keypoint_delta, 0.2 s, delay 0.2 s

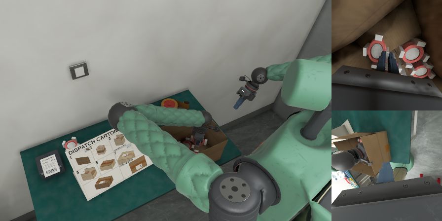R 442 1105 1004, -42 87 -27, 73 50 46, 0. L 252 1305 900, 0 100 0, -28 0 -96, 8. Base. Camera 1375, 4 75 65, 100 -5 0

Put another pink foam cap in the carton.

R500500500 L500521501497500486505500513 B500500500
